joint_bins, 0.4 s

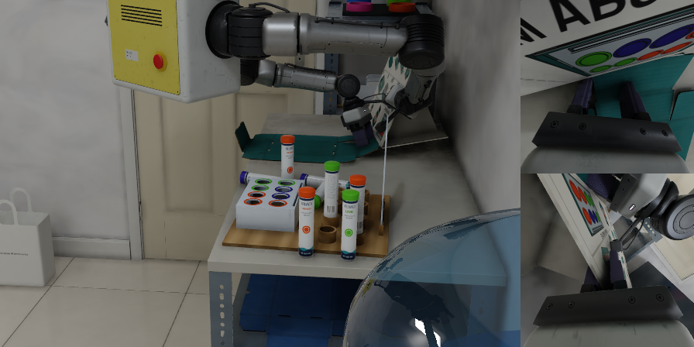R joints 90 51 -126 91 -119 -18 59, 621 -235 1011, 61 72 -33, -51 67 54, 12. L joints 61 -9 -72 39 66 -61 -29, 621 -132 881, 10 -37 -92, -95 -32 2, 45. Torso joints 421. Base. Camera -1097 -1389 1528, 67 66 -34, 70 -71 0

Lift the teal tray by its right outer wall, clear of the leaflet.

128 126 128 127 128 128 130 0 128 129 128 130 128 128 128 122 128 128 128 128
